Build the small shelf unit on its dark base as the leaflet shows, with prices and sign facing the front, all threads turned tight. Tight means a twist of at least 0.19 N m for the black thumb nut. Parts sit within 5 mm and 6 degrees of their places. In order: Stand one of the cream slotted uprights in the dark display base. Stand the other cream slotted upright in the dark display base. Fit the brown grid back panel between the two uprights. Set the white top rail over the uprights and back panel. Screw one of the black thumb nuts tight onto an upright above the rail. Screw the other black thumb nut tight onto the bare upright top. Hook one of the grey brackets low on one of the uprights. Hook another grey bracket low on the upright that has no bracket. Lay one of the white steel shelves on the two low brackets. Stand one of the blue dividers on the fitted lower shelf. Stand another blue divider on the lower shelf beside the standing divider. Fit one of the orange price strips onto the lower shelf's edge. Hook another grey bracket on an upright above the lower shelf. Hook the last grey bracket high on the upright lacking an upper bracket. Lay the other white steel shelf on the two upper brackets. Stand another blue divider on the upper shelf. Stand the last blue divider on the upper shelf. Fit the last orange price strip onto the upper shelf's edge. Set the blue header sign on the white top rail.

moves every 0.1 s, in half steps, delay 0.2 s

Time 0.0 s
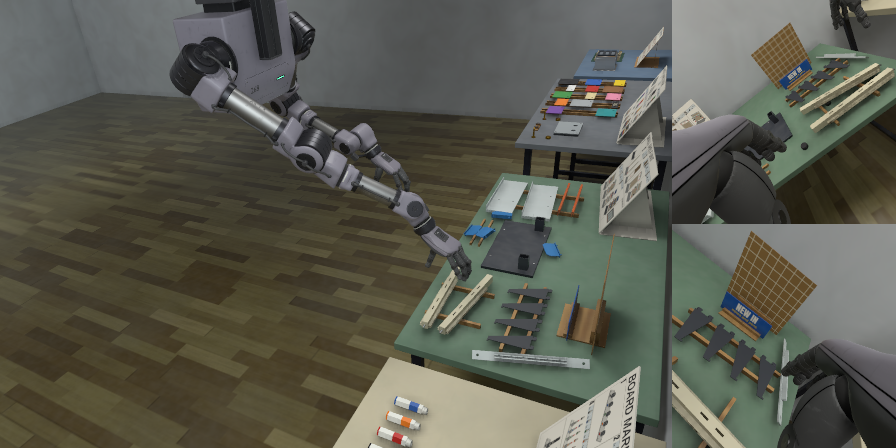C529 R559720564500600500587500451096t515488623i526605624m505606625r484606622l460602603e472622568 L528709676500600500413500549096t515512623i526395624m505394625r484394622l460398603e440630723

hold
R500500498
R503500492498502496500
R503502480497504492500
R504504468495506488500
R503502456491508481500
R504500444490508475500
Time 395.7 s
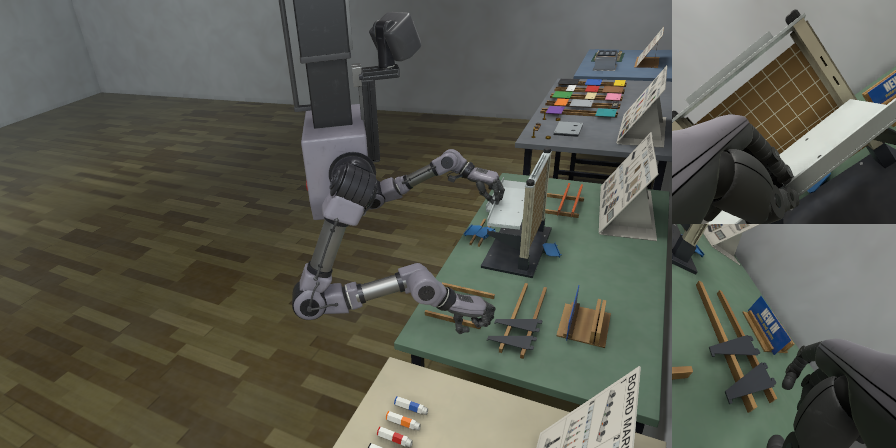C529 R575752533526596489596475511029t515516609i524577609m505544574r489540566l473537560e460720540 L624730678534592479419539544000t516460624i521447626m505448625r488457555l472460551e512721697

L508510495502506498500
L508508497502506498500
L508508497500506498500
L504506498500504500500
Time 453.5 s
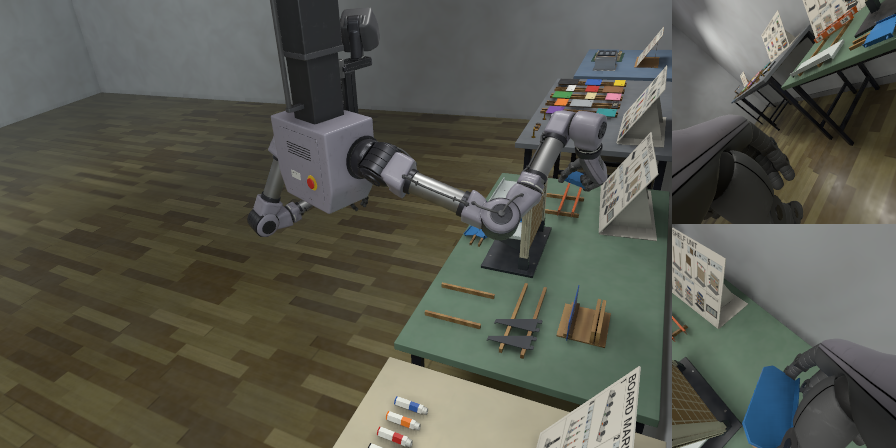C529 R653675583464581545587547486043t514508624i524588626m505545563r488543555l472540550e585670536 L503752734514596524415524453021t515471624i522435625m505436625r489460566l473463559e413719661

B481489426
B482490429
B483490433
B484491438
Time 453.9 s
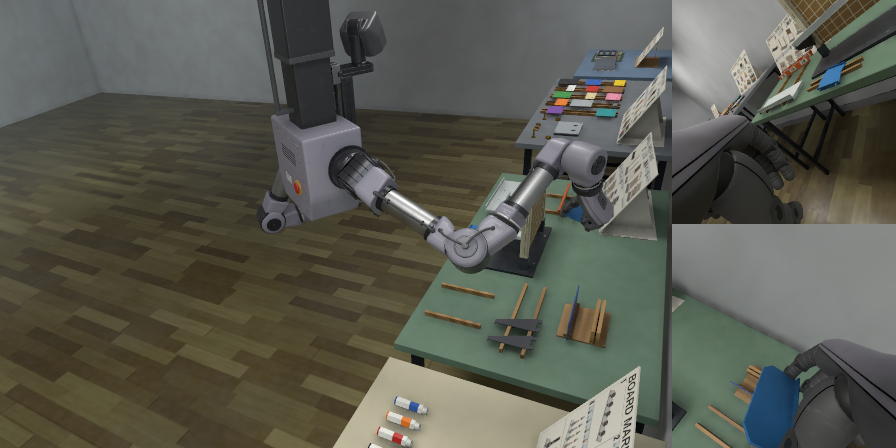C529 R635675533475581553582547466043t514508624i524588626m505545563r488543555l472540550e558670504 L524752715519596520406524475021t515471624i522435625m505436625r489460566l473463559e420719666

B486491442
B487492447
B488493453
B490494460
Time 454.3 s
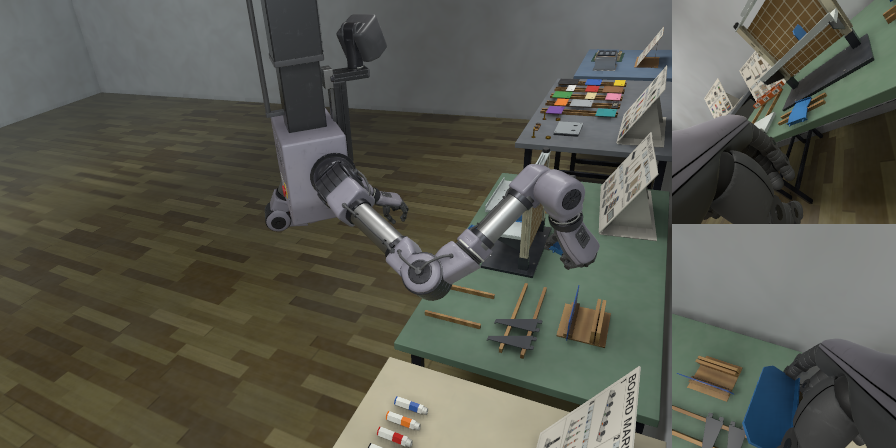C529 R612675498486581556574547451043t514508624i524588626m505545563r488543555l472540550e531670484 L537752698523596516403524493021t515471624i522435625m505436625r489460566l473463559e426719669

B492494466
B493495472
R502500500 B495497479
B496498486
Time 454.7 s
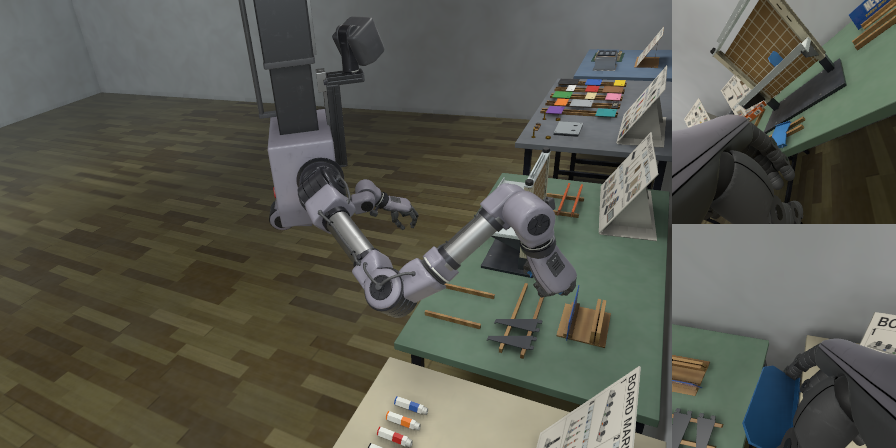C529 R594675477493581558567547443043t514508624i524588626m505545563r488543555l472540550e512670473 L544752685524596513403524505021t515471624i522435625m505436625r489460566l473463559e430719670

B498499493
hold
hold
hold
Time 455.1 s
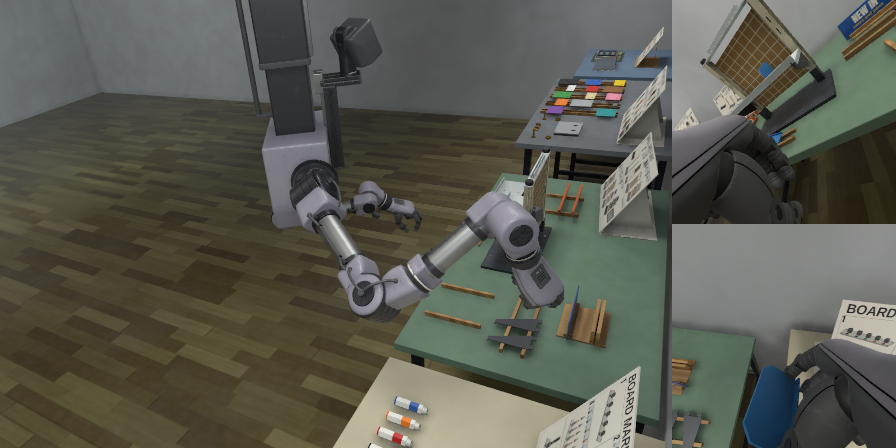C529 R586675470495581558564547439043t514508624i524588626m505545563r488543555l472540550e504670470 L546752680525596512403524509021t515471624i522435625m505436625r489460566l473463559e431719670

hold
hold
hold
R507506519502498498500 L513494489496504502500
R515512537504496498500 L528486476490510503500
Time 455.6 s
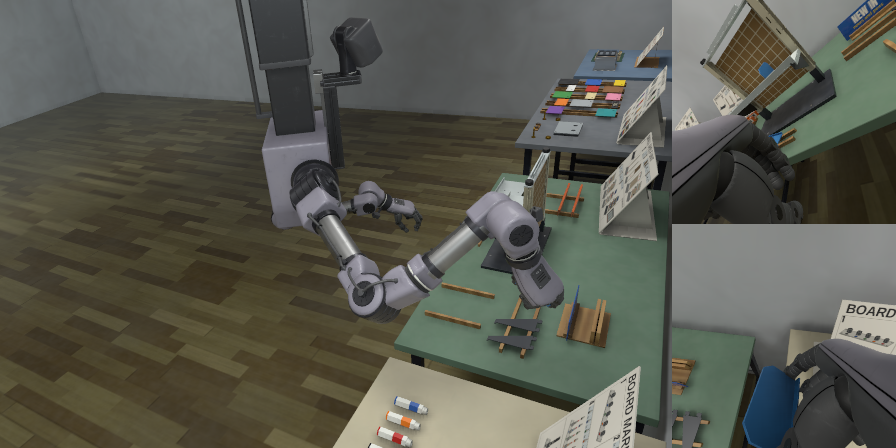C529 R586675470495581558564547439043t514508624i524588626m505545563r488543555l472540550e504670470 L546752680525596512403524509021t515471624i522435625m505436625r489460566l473463559e431719670

R524518560506492496500 L547476461484516503500
R531522576506490494500 L560470450478520504500
R534526591508488495500 L566468440476522506500
R533528597510488495500 L571466437473524508500
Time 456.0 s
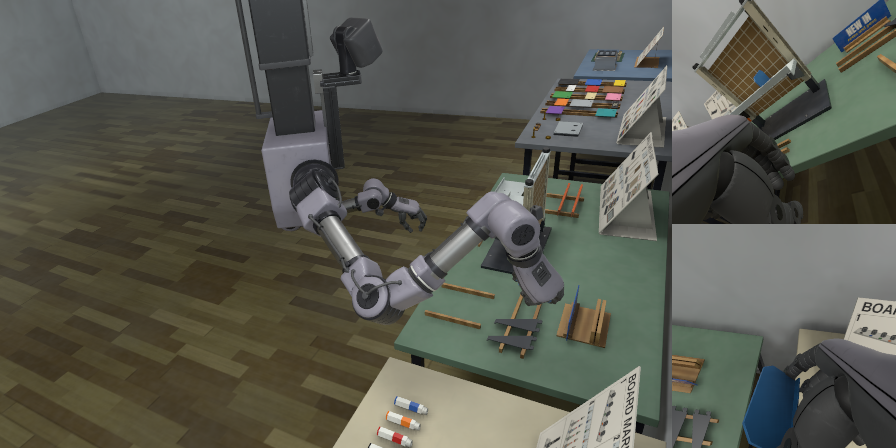C529 R589677478495580560567547443043t514508624i524588626m505545563r488543555l472540550e507674473 L552750675524597504404523514021t515471624i522435625m505436625r489460566l473463559e438722670

R531530600512486495500 L571464431473526508500
R527534598514484495500 L569462433473528508500
R523538600514482497500 L569462431473528508500
R519540600514480497500 L569462433473526508500
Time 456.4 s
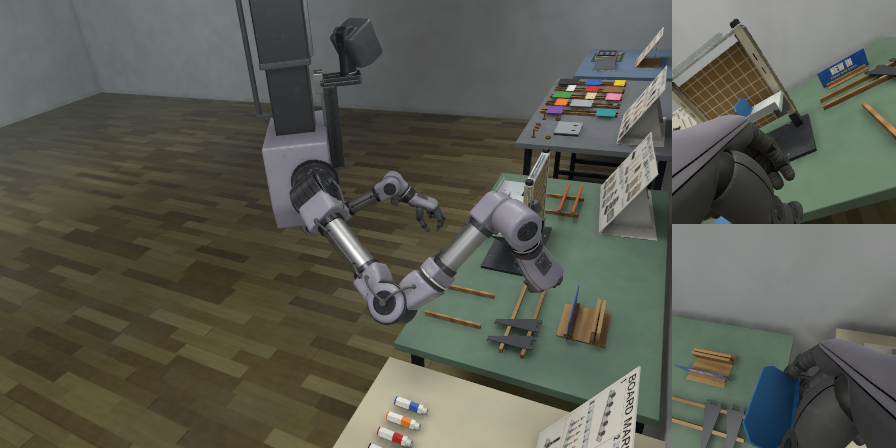C529 R596683498492576565574548452043t514508624i524588626m505545563r488543555l472540550e515685483 L566743661518597483406522526021t515471624i522435625m505436625r489460566l473463559e459728668

R515544597514478497500 L565462432473526508500
R511552597516474499500 L563460432473528510500
R509556595516474499500 L563456436473528508500
R507558595516474499500 L565454436473528508500
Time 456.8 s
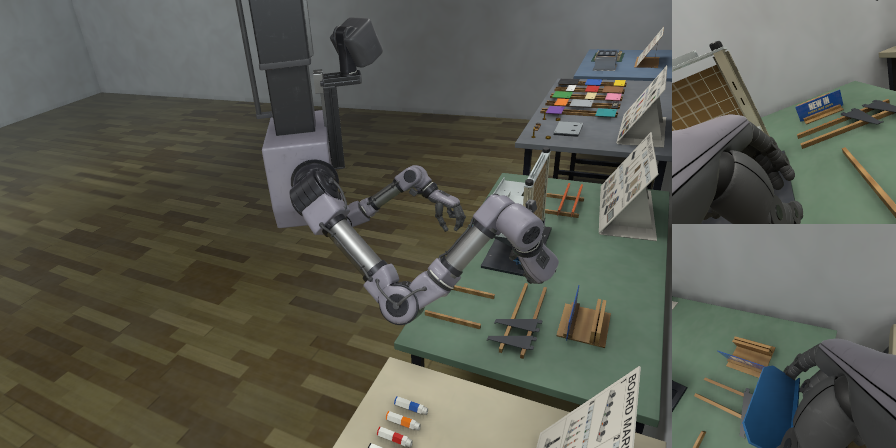C529 R600691519484569570581550469043t514508624i524588626m505545563r488543555l472540550e521695497 L579735645507592462411523540021t515471624i522435625m505436625r489460566l473463559e482728665

R506556593516474499500 L561456436475526508500
R503556594518472499500 L559458434475526508500
R501552594518474497500 L555464436475524508500
R499550598516476497500 L548470437477522508500
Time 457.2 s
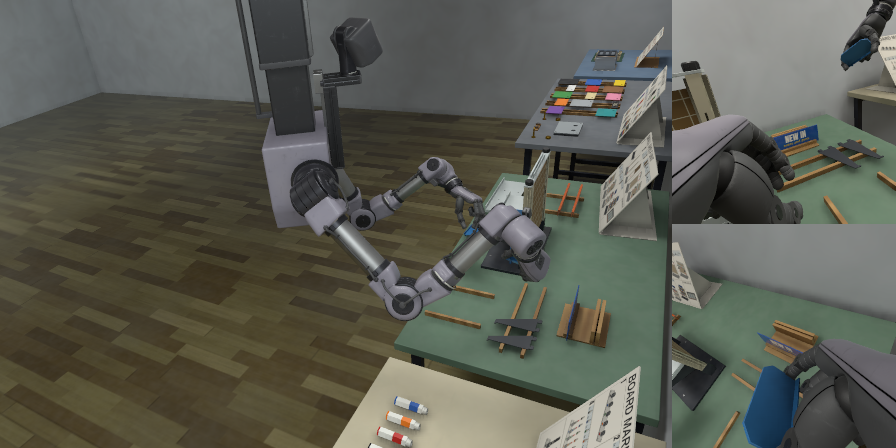C529 R601703539470561574585552491043t514508624i524588626m505545563r488543555l472540550e524704512 L592725630491584446420526554021t515471624i522435625m505436625r489460566l473463559e504722662

R497548598516476497500 L538482448483516507500
R495548600516476497500 L527490460488512505500
R493548600516476497500 L514496477
R491548600514476497500 L505500492498502500500
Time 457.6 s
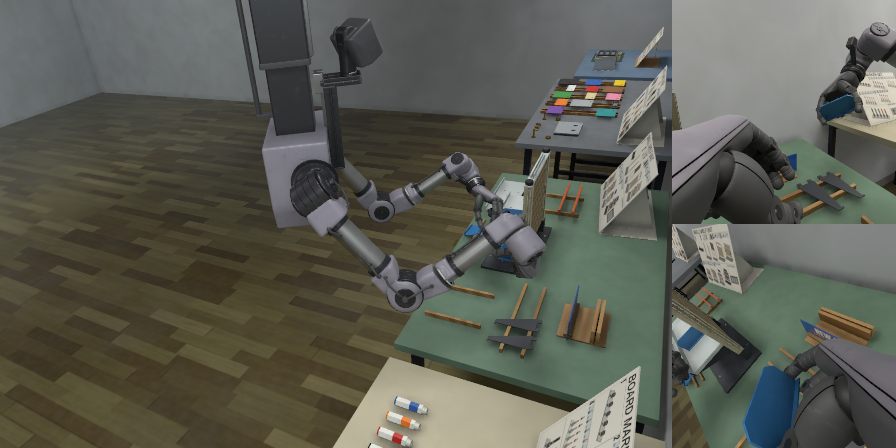C529 R601714560457552574585551514043t514508624i524588626m505545563r488543555l472540550e525709528 L602718617477574437427530562021t515471624i522435625m505436625r489460566l473463559e519714657

R489546597514478497500
R489548599514478497500
R489546593512478497500
R488538583510482497500
